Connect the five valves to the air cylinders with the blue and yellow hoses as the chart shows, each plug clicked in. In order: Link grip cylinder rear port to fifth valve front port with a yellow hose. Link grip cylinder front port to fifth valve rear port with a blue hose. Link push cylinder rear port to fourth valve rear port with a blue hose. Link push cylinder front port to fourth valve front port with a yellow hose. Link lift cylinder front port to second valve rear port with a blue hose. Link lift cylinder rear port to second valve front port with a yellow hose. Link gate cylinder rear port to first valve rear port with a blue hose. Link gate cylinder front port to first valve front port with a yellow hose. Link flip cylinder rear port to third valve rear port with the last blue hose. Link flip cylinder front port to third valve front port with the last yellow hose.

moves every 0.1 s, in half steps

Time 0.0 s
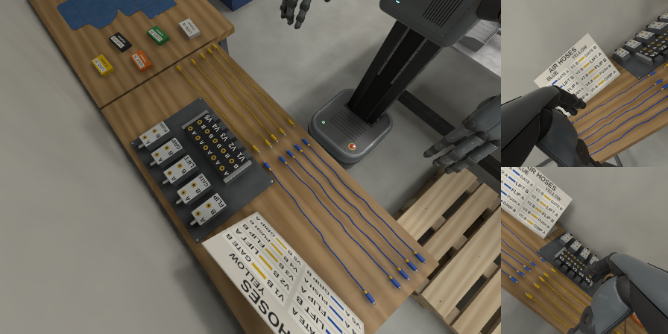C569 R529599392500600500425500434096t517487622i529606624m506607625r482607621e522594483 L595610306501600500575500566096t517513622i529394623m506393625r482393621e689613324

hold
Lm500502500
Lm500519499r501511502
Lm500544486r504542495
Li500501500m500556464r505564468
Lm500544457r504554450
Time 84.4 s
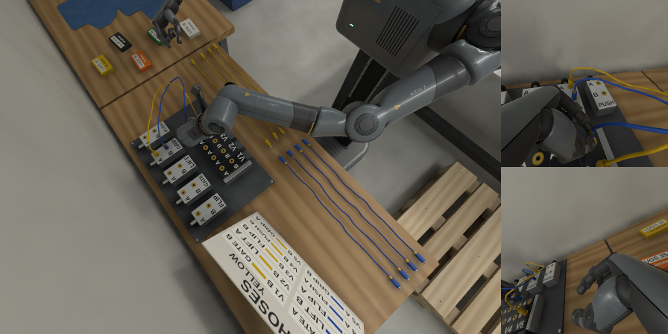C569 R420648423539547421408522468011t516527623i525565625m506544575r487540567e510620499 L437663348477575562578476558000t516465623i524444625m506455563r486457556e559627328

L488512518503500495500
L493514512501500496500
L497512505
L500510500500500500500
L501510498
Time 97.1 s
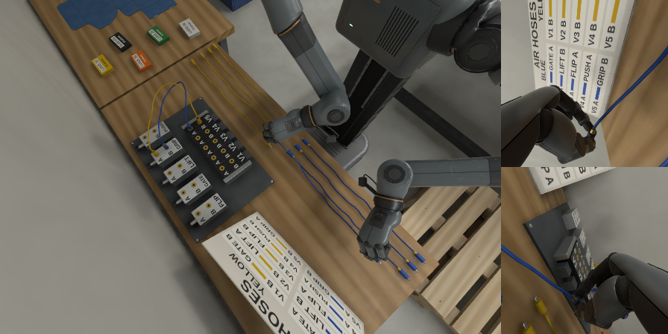C569 R501665343450577539422479441000t516536624i524557625m506545564r487542558e499574393 L570665252531567433576524560000t517465623i524442625m506456567r487458559e658606295

R448494573496484501500m500500499e459466566 L426494574499518504500
R446498571496484501500i499489496e457478575 L425496577499518504500
R446498571497482503500 L425498577499518502500
R446500573497482503500e462488586 L426500574499518502500
R448500573497484503500e453508607 L426500574499518504500
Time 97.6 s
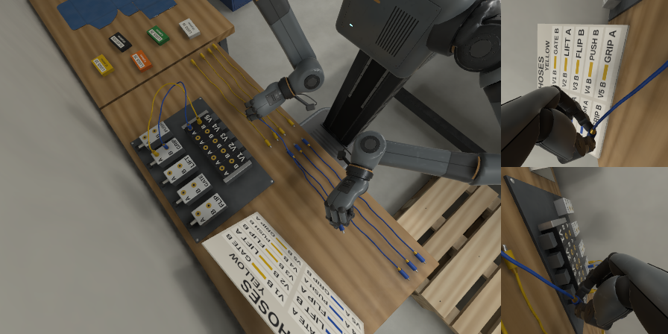C569 R487664362443578527433475430000t516536623i524557625m506545563r486543557e488567413 L549664272518567428584527546000t517466623i524442625m506456567r487459560e648623294

R446502573499484502500e451528632 L426500574499516504500
R444500572497482503500e464534650 L424500575499516504500
R444500572497482503500e481534662 L424500575499518504500
R444502572497482503500e503534666 L427500576499518504500
R443502570497482503500e525532665 L428502574499518504500
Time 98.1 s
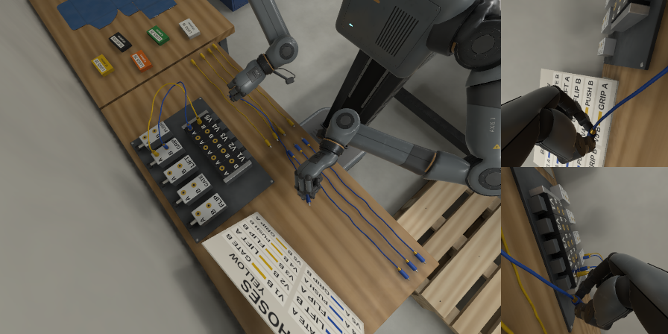C569 R472664381438577515446472421000t516536623i524557625m506545563r486543557e481575453 L529664292503567426590531532000t517466623i524442625m506456567r487459560e630637296

R441504569495482503500e546528656 L426506574499518504500
R436506564495482503500e558520640 L426508573499518504500
R430512557497482503500e559516611 L425514571501518504500
R425518546497484503500e545512573 L428520566501516504500
R424532511498490500500e506520517 L447536542500512502500
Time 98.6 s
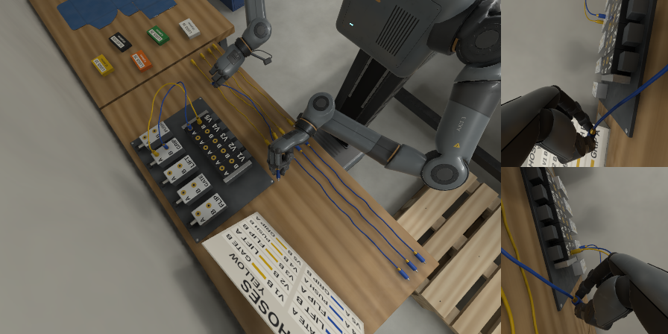C569 R455667396435576502460468414000t516536623i524557625m506545563r486543557e494580485 L508667311490566425592534518000t517466623i524442625m506456567r487459560e611644301

R428542475e472528470 L469550518500506502500t500494498i499505498r500500499
R445546460t504510497i499490496 L486554501t500493498i499506498m500500499r500499499
R463544466i499489496 L493550498t500494498m500500498r500499498
R481536480t504511497 L500536498t501496499i500504499m500500499r500500499
R492526492t502508498i499491497 L502524501t501497499i500503499
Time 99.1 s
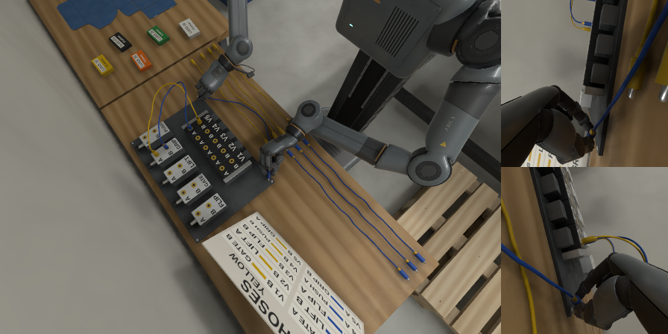C569 R442678390435576501461468414000t516536623i524557625m506545563r486543557e486588476 L504679313487566426592535515000t515465623i524442625m506456565r487458558e608648305

R497512497t501503499i500497499 Lt501499500i500501500m500500501r500500501
Rt500499500i500501500 L500504500t500501500i500499500
Rt500499500i500501500 Lt500501500
Rt500498500i500502500 Lt500502500i500498500
Rt500498500i500502500 L500498500t500503500i500498500
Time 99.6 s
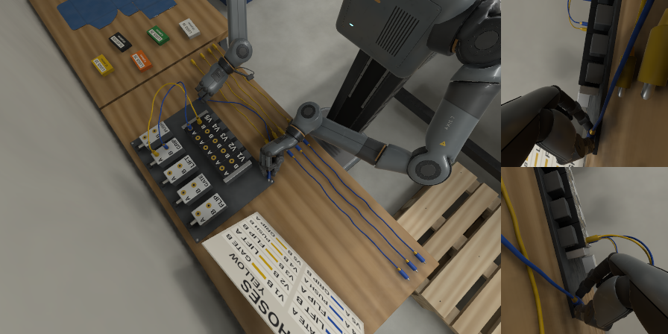C569 R442680389435576501461468414002t515534623i525559625m506545563r486543557e486589475 L504681313487566426592535515002t515467623i525441625m506456566r487458559e608648305

Rt501494500i501507500m500500502r500499501 Lt500504500i500496500
Rm500499505r500499505 Lm500500503r500501502
Rt501497500i500504499m500498507r500497507 Lt501502500i500497500m500500505r500501504
Rm500499508r500498507 Lt501501500m500500506r500501505
R500500500m500500506r500499505 Lm500500505r500501505
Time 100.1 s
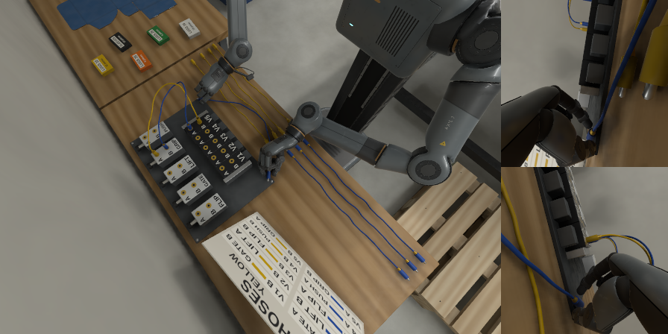C569 R442680389435576501461468414009t516529623i525564625m506543570r487540563e486589475 L504681313487566426592535515008t516470623i525436625m506456571r487459563e608648305

Rm500501504r500500503 Lm500500504
hold
Rm500500501 Lr500500501
Rm500500501
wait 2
R502502500500498508500 L500502500500502500500
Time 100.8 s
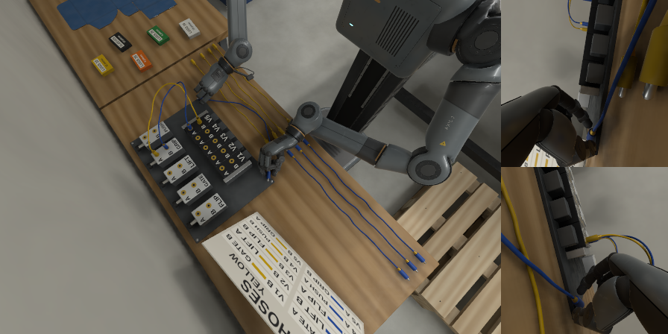C569 R442680389435576501461468414009t516529623i525564624m506544575r487540566e486589475 L504681313487566426592535515008t516471623i525436625m506456575r487460566e608648305

R502504501502498516500 L500502500500504500500
R502506501504500517500 L502502500
R504506499504500516500 L502502500500502500500
R504504499503498512500 L500502500500502500500
R502502500502498510500 L500502500500502500500
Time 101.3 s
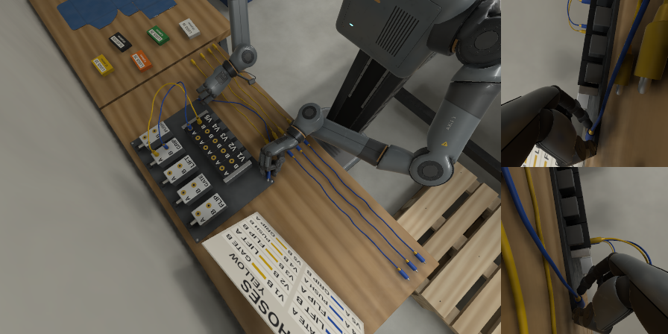C569 R442681389426567502467465412009t516529623i525564624m506544575r487540566e484592472 L504681313485566426593535513008t516471623i525436625m506456575r487460566e609647305

R500502502
hold
hold
Rt500502500i500499500 Lt501499501i500503500
Rt501504500i500497500 Lt501496501i500506500
Rt500504500
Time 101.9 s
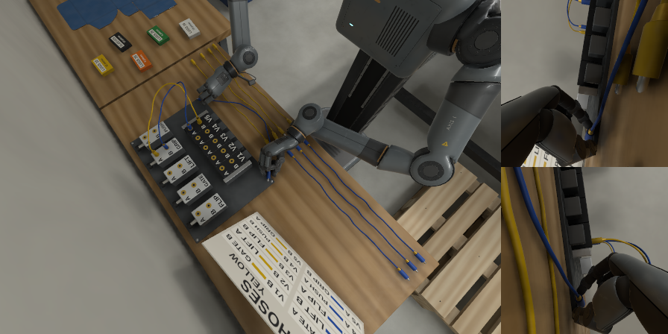C569 R442681390424565502468465412007t517530623i525564624m506544575r487540566e484593472 L504681313485566426593535512006t517470624i525438625m506456575r487460566e609647305

Rt500504500i500497500 Lt500494500i499506500
Rt500504500i500496500 Lt500494500i500506500
Rt500504500 Lt500495498i499506498
Rt500504500i500496500 Lt502487495i499513494m500500497r500500498
Rt501503499i500496499 Lt503480492i498520490r500500497
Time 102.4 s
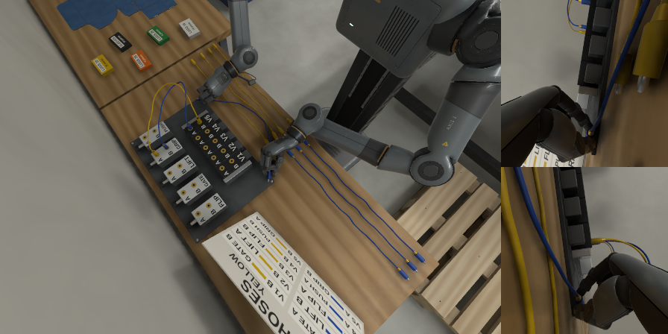C569 R442681389424565502468465412001t517535624i525561625m506544575r487540566e484593472 L504681313485566426593535512000t516466624i524443625m506456574r487460566e609647305

Rt501510497i499489496m500500497r500500498 Lt503479492i498520490m500500497
Rt502517493i498482492r500500497 Li498521491m500500497r500500497
R502498500t502519492i498480491m500500497 L500498500t506480493m500500497r500500497
R505482503t503513496i499486495m500500497r500500497 L500484500m500500497
R508464508498502500500t504507498i499491497m500500497r500500497e510478516 L502468500i498520490m500500497r500500497
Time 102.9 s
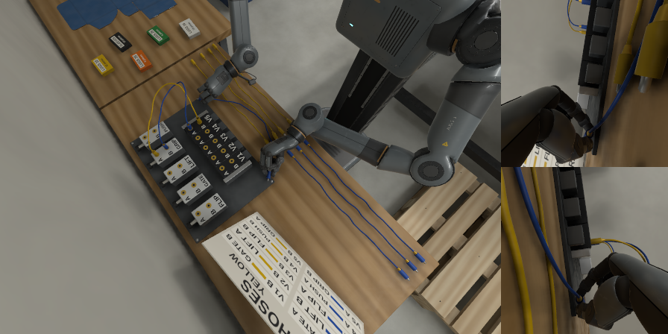C569 R442680390424565502468465412000t514538622i525559624m506544571r487540563e484592473 L504680313485566426593535512000t513464623i524444625m506456569r487460561e610647304

R521454517492506494500m500500497e518466531 L504456499507496504500
R532456527488510486500m500500497r500500497 L508456498517492508500t508481493m500500497r500499497
R539464533483514482500m500500497 L508460500521488511500
R539474533479516481500t503509497m500500497r500501497 L509468502526486512500t508480493m500500497r500499498
R521484528478518479500m500500497 L505474505528486513500
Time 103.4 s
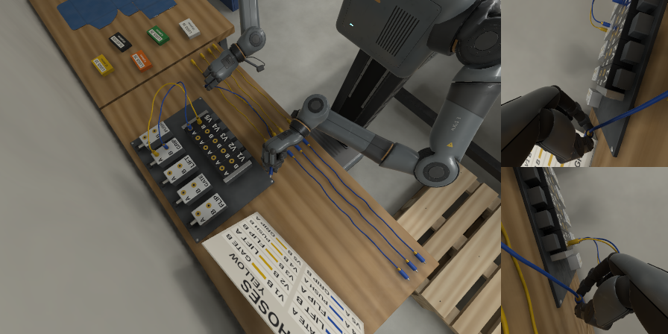C569 R451670397433574500455459421000t516536623i525559625m506544567r487541559e491585483 L505670313485575436589539525000t514464623i524443625m506456565r487459558e611647304

R501492518478518477500t503512497i499488496m500500497r500501498 L500476508528486512500e498508509
R475498506478518477500t503509497i499490496m500501498r500501499 L493480514526486512500m500499499r500499499e487510514
R453504495478518479500t503508498i499491497r500501499 L485480522526486512500
R430510485476518479500m500501499r500501499 L479482530526486512500
R416514478476518477500t503510497 L476482535524488513500
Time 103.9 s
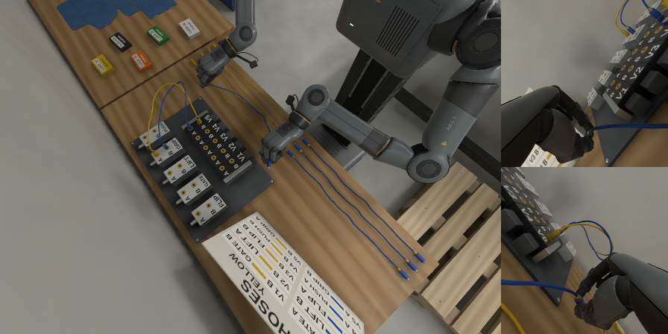C569 R443670397449586493434456439000t516536623i525559625m506545564r487542557e493584485 L503665319483587455579540546000t514464623i524444625m506455563r486457556e608651309

R407514474478518477500t503512496i499488495 L474482537524488513500
R406512472478518477500t504514495i499486494e474512461 L474482537526486512500t508480492
R416510476478518477500t504516495i499484494e476508463 L474484535526486512500
R427506481478518479500t504518494i498483493 L477486533526486512500
R443500488476518479500t505520493i499481492 L481486532526486514500
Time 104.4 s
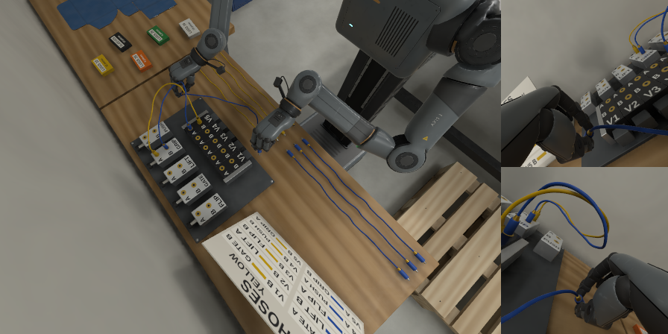C569 R420674390467592482416462461000t516537623i525558625m506545563r486543556e486587475 L495660329477594473568535564000t515464623i524443625m506455563r486457556e599656318

R459496494476518479500 L487490530528486513500t508480493i498521490e485510529
R478488502478518479500i498480491 L490490525528486513500
R496484507478518479500t505516494i499483493 L491492521530486513500
R510478514478518479500t504509497i499489496 L494494518531484515500
R519476518478518479500t504507498i499491497 L496494517531484515500
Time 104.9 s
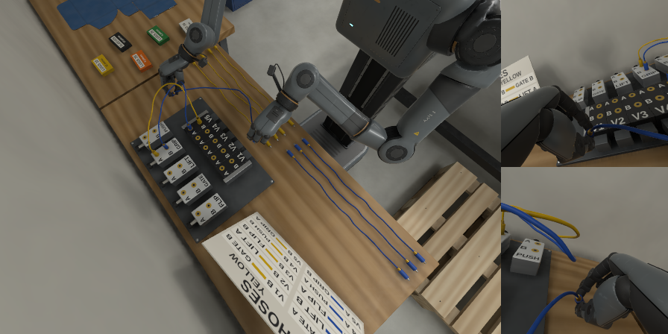C569 R416671390481592466405475483000t515537623i525559625m506545563r486543556e487586477 L492658336467594496555523581000t516465623i524443625m506455563r486457556e596659327

R523472517478518479500 L492492518529484515500e498506515
R524468514478518479500 L488490519529486515500e492496500
R528464512478518477500 L483488521529486515500e486492495
R531462509478516477500 L477484524530484513500e479492499
R535458508478516479500 L470480528530484513500e471488501
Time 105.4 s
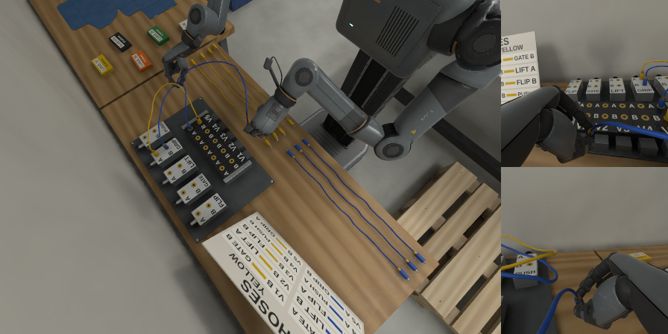C569 R424662394493586449400494503000t517536623i525559625m506545563r486543556e493581485 L488655343454587515540505591000t516465623i524443625m506455563r486457556e593659329

R536452505478518479500 L464478530528486513500e469486502
R536454503480518478500 L466478527526488514500e471484499
R533460500481514482500t503510497i499490496 L469480522524488513500e472484497
R525466500486510485500t503509497i499491496 L474484519519490510500e476486496
R519474501489508488500i499491497 L479488516514494507500e481490499
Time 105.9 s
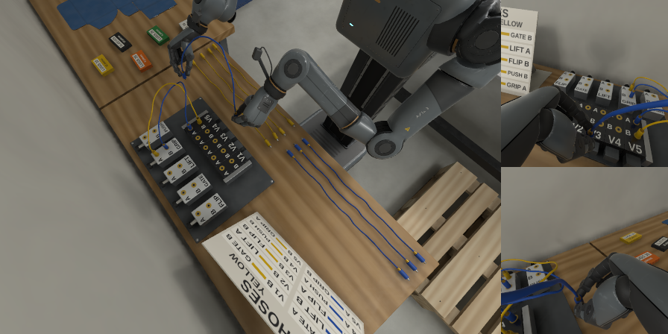C569 R433650394499576435402513516000t517536623i525559625m506545563r486543556e501576492 L479650350442576528530487595000t516465623i524443625m506455563r486457556e586655328

R511486501 L490492509507496504500e490494501
L497498503502498501500
L500500500
hold
hold
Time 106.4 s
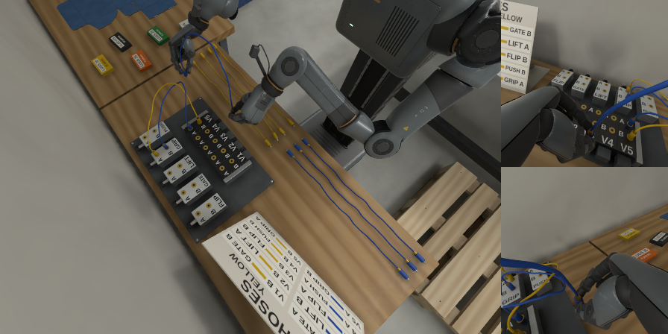C569 R434649394500574433403516517000t517536623i525559625m506545563r486543556e502576493 L477649351440574530528485595000t516465623i524443625m506455563r486457556e585654328

hold
hold
Lt508479493
hold
hold
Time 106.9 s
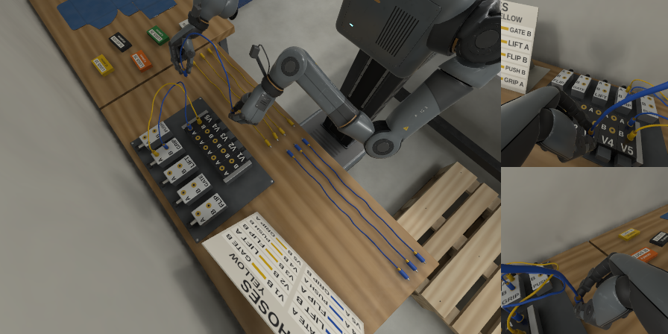C569 R434649394500574433403515517000t517536623i525559625m506545563r486543556e502576493 L477649351440574530528485595000t518465624i524443625m506455563r486457556e585654328

hold
Re499506504
hold
R502502501500502498500
R500496498e499506504 Lt504478492
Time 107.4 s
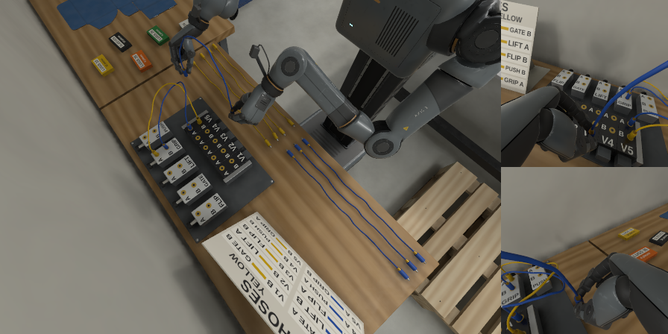C569 R434649394500574433403516518000t517536623i525559625m506545563r486543556e502577493 L477649351440574530528485595000t519466624i524443625m506455563r486457556e585655328

Re500512506
hold
hold
Re501510504
hold
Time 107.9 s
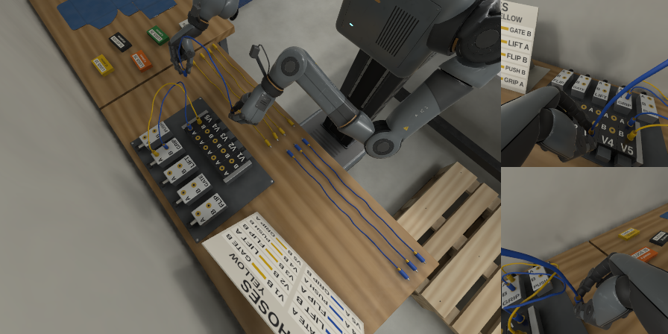C569 R434649394500574433403516518000t517536623i525559625m506545563r486543556e503579494 L477649351440574530528485595000t519466624i524443625m506455563r486457556e585654328

hold
Re501510504
R500498502e504518509
Re504520509
Rt502508498i499490496e502526508
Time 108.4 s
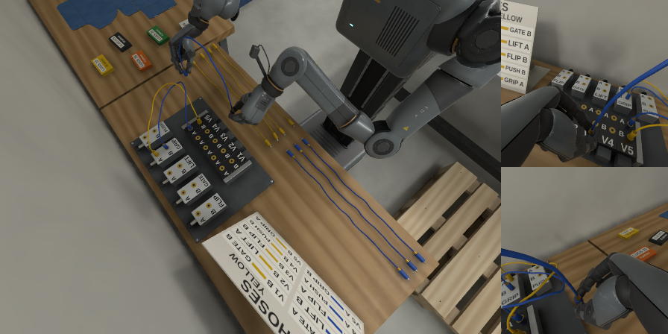C569 R434649394500574433403516518000t517536623i525559625m506545563r486543556e503582496 L477649351440574530528485595000t519466624i524443625m506455563r486457556e585655328

Re503532512 Lt503479492
R500500500e503544512
Re506560515
R500500502e508576516
Re511588512
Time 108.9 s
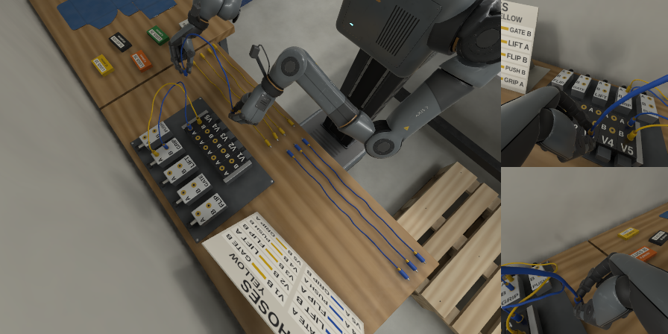C569 R434648394500574433403516517000t517535623i525558624m506545563r486543556e505596499 L477648351440574530528485595000t517465624i524443625m506455563r486457556e585654328

R498500500e511596503
R500502500500502500500t502511497e512586499
R500498500t502510497i499492497e508546498
hold
hold
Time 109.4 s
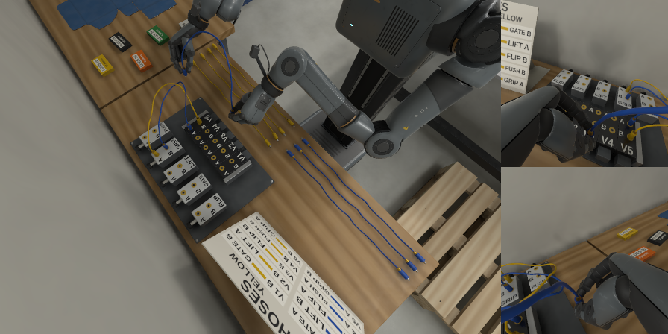C569 R434649394500574433403516518000t516536623i525559624m506545563r486543556e507612500 L477649351440574530528485595000t517465624i524443625m506455563r486457556e585654328

hold
hold
hold
hold
hold
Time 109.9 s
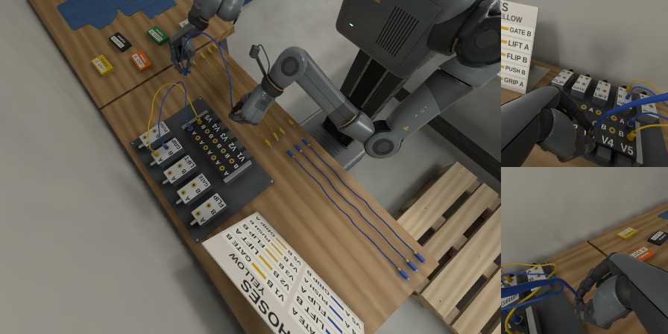C569 R434648394500574433403516518000t516536623i525559624m506545563r486543556e507612500 L477649351440574530528485595000t517465624i524443625m506455563r486457556e585654328

hold
R482500486500498500500 L494498491e497492488
R464500472500498498500 L485498481e493484479
R447500460501498498500t503510497i499490496 L478500470e490476469
R436502452501498496500t503512496i499488495 L473500466e491472463
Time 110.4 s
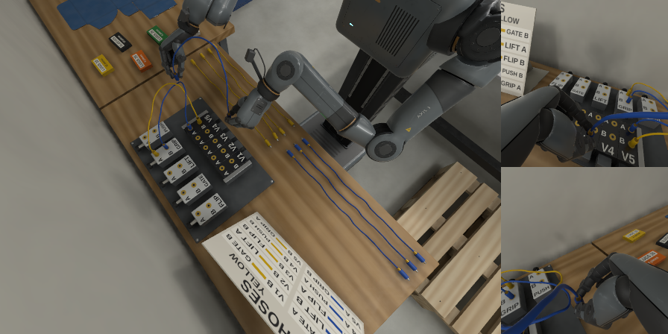C569 R425648388502575433403517516000t516536623i525559624m506545563r486543556e501613494 L474649347440574530528485595000t516465624i524443625m506455563r486457556e583651324

R429498446501496496500t503514495i499486494 L472500464e491476471
R424498443501494496500t504516494i499485494 L472498464e490482484
R423500439501494496500t504518494i499483493 L473498466e489486490
R422502437500494494500t503520493i498481492 L473500466
R425504432501494496500 L473502466t506479492
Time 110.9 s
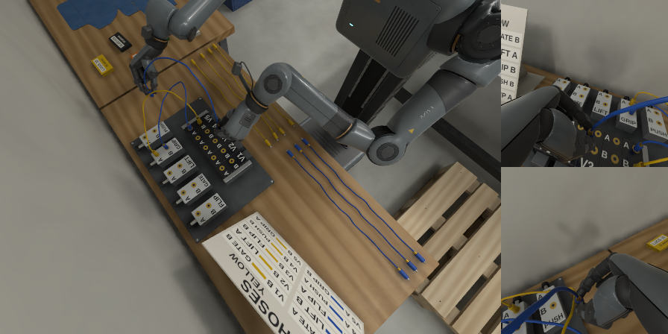C569 R405648372510575434403522511000t515537623i525558624m506545563r486543556e488619471 L466648337440574530528485595000t516465624i524443625m506455563r486457556e580646320

R431508431501494496500 L474502463
R443524430501496498500t505519493 L478500469
R458536432501498498500 L483500475
R479548443 L492500485
R497548455 L499500494
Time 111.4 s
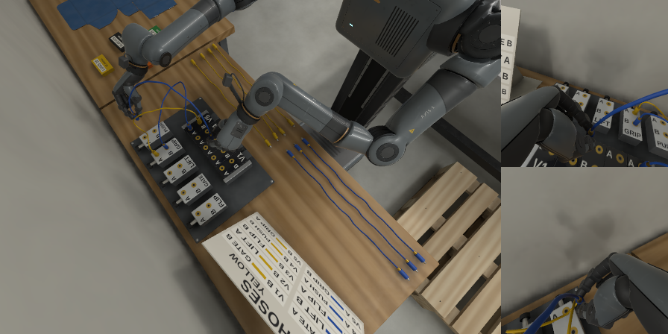C569 R394656354514575435403525507000t513538623i524558624m506545563r486543556e482620444 L461649330440574530528485595000t517465624i524443625m506455563r486457556e579644319

R505544470
R505532478t506516494i499483493
R503518489t505510497i499489496
Rt505507498i499491497
hold
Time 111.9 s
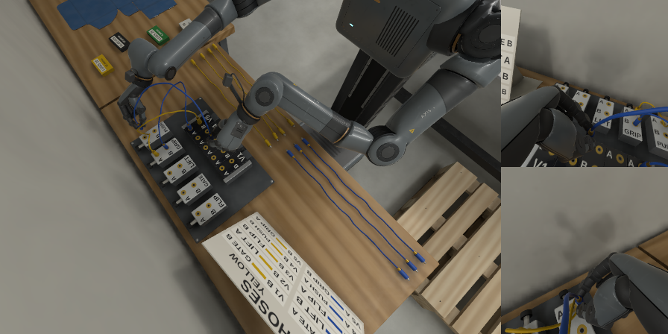C569 R395662350513575435403524508000t514537623i525558625m506545563r486543556e483623439 L461649331440574530528485595000t517465624i524443625m506455563r486457556e579644319

hold
R500500500
hold
hold
hold
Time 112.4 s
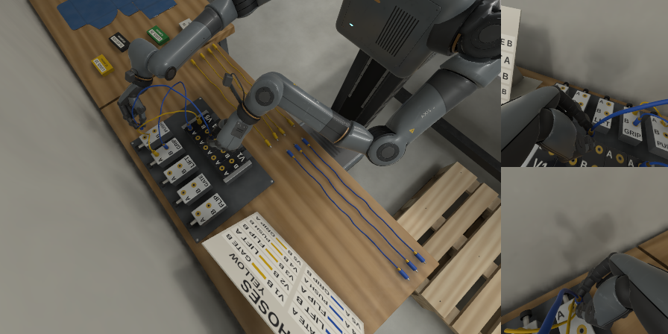C569 R395662350513575435403524508000t514537623i525559625m506545563r486543556e483623439 L461649331440574530528485595000t517465624i524443625m506455563r486457556e579644319

hold
hold
hold
R500502485501500498500
R501504473502500493500
R501506473502500493500t503510497i499490496
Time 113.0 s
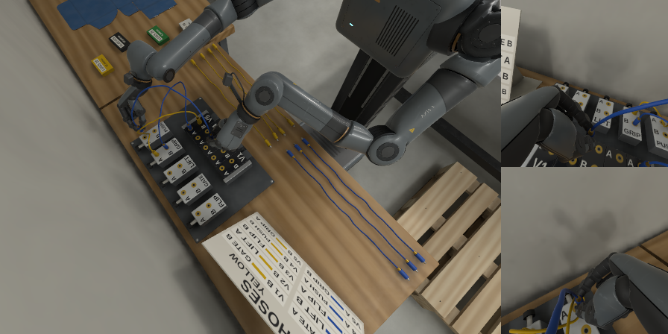C569 R395662348515575436404526508000t514537623i525559625m506545563r486543556e483622435 L461649331440574530528485595000t517465624i524443625m506455563r486457556e579644319

R501508481501500496500t503509498i499491497
R500512492
R500512498
R500512502
R500510502
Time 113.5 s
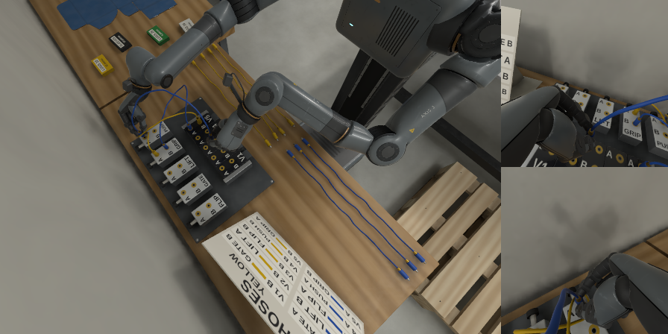C569 R395665345517575436404528508000t514537623i525559625m506545563r486543556e483621430 L461649331440574530528485595000t517465624i524443625m506455563r486457556e579644319

R500508500 L500500500
R500508500
R502508500
R502510501t503511497i499489496
R500510500t504513496i499487495
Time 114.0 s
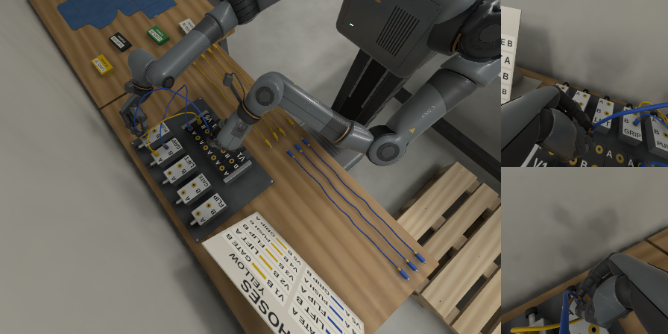C569 R395666345516575436404528508000t514537623i525558625m506545563r486543556e483622430 L461649331440574530528485595000t517465624i524443625m506455563r486457556e579644319

Rt504515495i499485494
Rt504517494i499483493
Rt504519493i498482492
Rt505521492i499480491
hold
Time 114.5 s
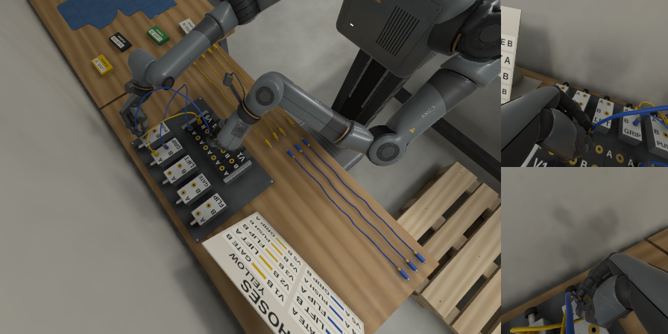C569 R395666345516575436404528508000t514537623i524557624m506545563r486543556e483622430 L462649331440574530528485595000t517465624i524443625m506455563r486457556e579644319

R498510500
R498514500
R498518500
R498520500
R498522500
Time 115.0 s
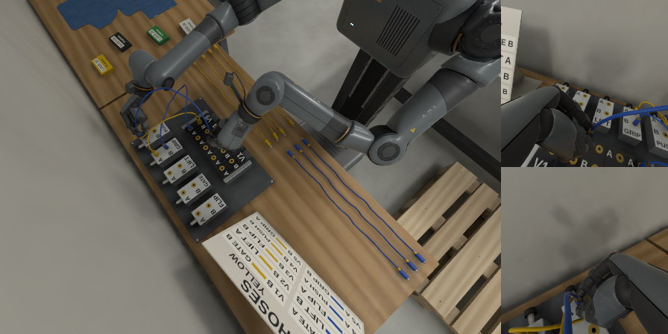C569 R395667345516575435404528508000t514537623i524557624m506545563r486543556e484622429 L462648331440574530528485595000t517465624i524443625m506455563r486457556e579644319

R499526502
R499528502
R497530503
R499530502
R499530502
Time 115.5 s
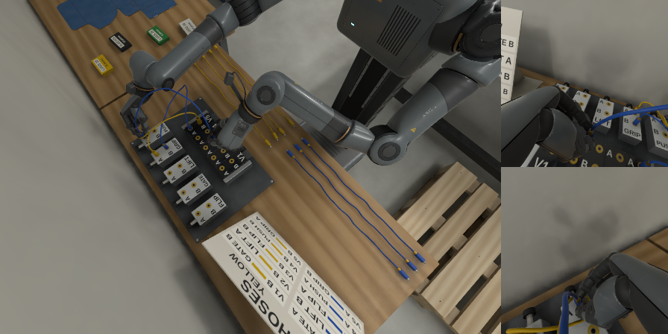C569 R394668345516574435404527508000t514536623i524556624m506545563r486543556e484622428 L462648331440574530528485595000t517465624i524443625m506455563r486457556e579644319

hold
hold
hold
hold
hold
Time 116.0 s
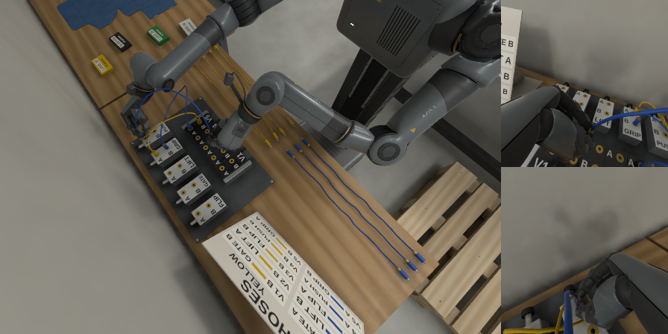C569 R394669345516574435404527508000t514536623i524556624m506545563r486543556e484622428 L462648331440574530528485595000t517465624i524443625m506455563r486457556e579644319

hold
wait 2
R500514500
R500506500
R500502500
R500498502
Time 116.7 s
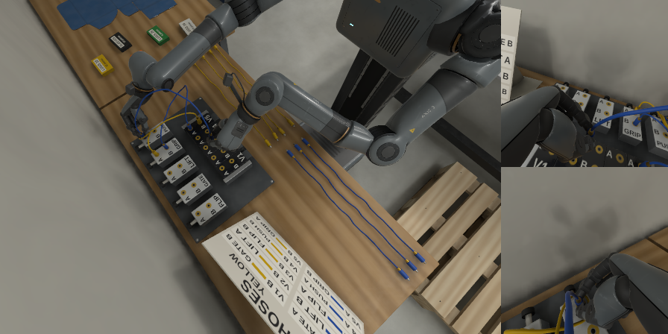C569 R394668345516575436404528508000t513536623i524556624m506545563r486543556e484622428 L461649331440574530528485595000t517465624i524443625m506455563r486457556e579644319

R500496502t505515495i499488495m500499503r500499502
Rt504501499i500500499m500500506r500499505
Rt504492500i501508501m500498509r500500507
Rt504491500i501509501m500499509r500500507
R500498500t503491500i501508501r500499505
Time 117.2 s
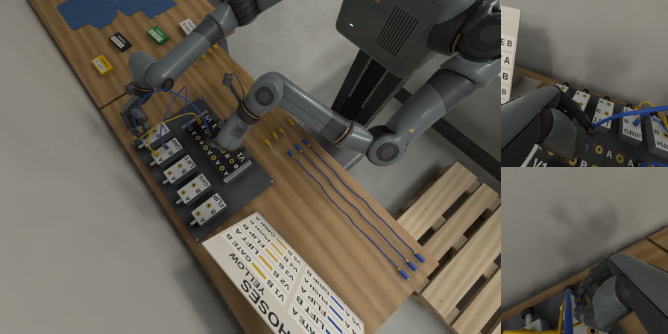C569 R394668345516575436404528508005t516531623i525562624m506543572r487542563e484622429 L461649331440574530528485595000t517465624i524443625m506455563r486457556e579644319

Rt502493501i501507501r500498504
Rr500499502
R500498502t500496500
R499490511t499498500
R496480524 L498500500502502500500
